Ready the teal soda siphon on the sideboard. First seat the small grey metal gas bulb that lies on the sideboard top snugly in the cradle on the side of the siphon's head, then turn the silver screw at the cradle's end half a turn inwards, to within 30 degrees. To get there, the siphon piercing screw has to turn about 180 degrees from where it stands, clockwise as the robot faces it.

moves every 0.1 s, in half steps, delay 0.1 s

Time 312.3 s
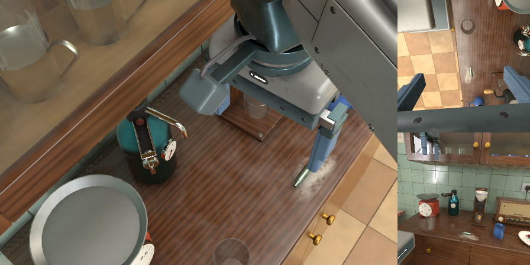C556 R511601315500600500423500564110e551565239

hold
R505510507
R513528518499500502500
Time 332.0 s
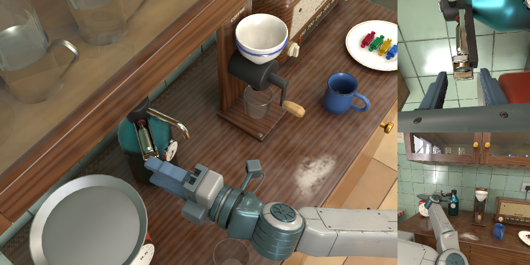C556 R467667340413500549500600500051e602691308

R522492489
R540482475500500500505
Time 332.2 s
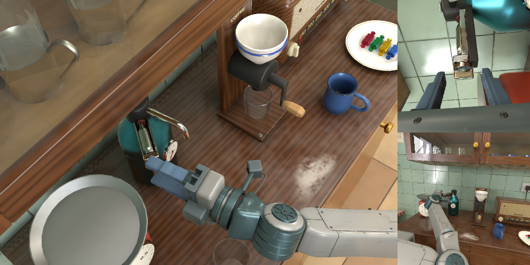C556 R469666339413500549500600500050e604691307

R555458467
R558442467
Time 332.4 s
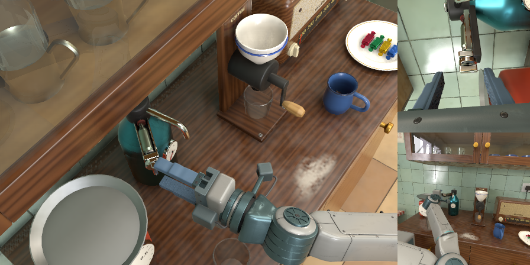C556 R474662336413500549500600500055e610688305

R544448475
R525466486
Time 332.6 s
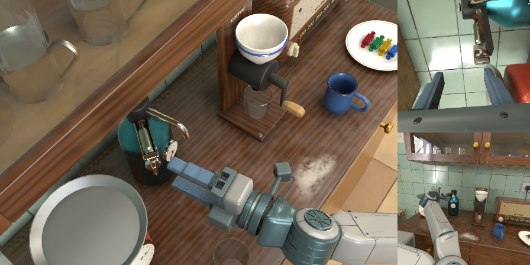C556 R480655333413500549500600500055e615682303

R510484494
hold
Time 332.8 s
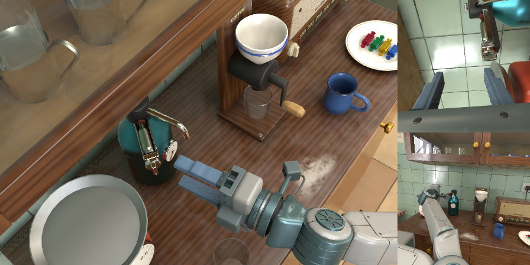C556 R481654332413500549501600500055e616680302

hold
hold
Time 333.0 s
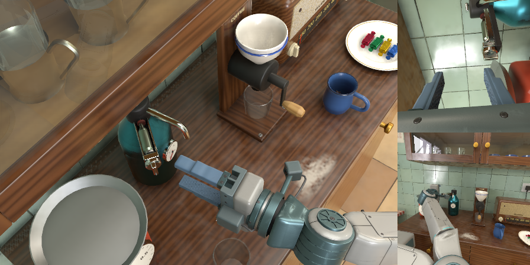C556 R481654332413500549500600500055e616680302

hold
hold
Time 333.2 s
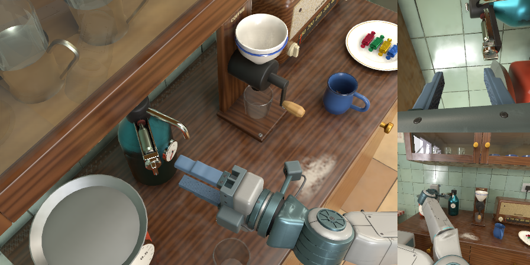C556 R481654332413500549500600500055e616680302

hold
hold
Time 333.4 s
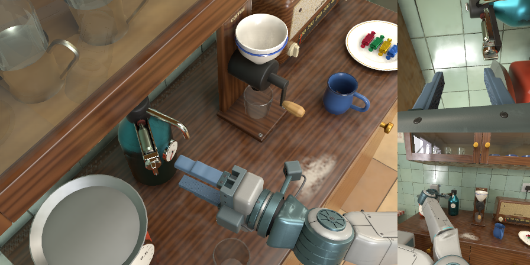C556 R481654332413500549500600500055e616680302

R500500500
hold
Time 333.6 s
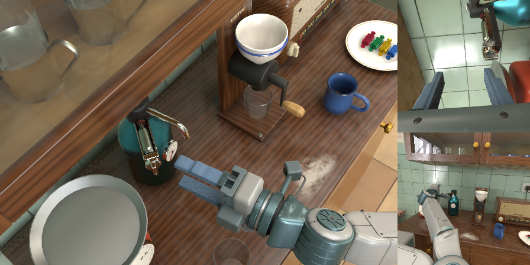C556 R481654332413500549500600500055e616680302

done
